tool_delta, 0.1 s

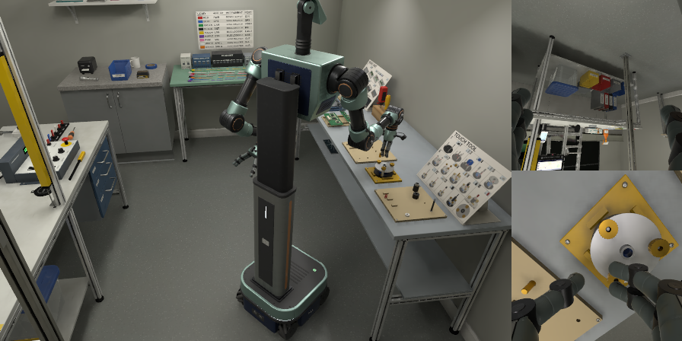R 700 996 1726, 0 100 0, -55 1 -84, 24, tips 0 -21 146, 12 20 146, -12 20 147. L -76 1083 1711, -60 65 -48, 62 0 -78, 126, tips 0 75 145, 12 -74 147, -12 -74 147. Base. Camera 1964, 0 54 84, 100 1 0

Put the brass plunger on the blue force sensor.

R499497501500500500499i500500500m500500500 L502498499500500500500 B544519503
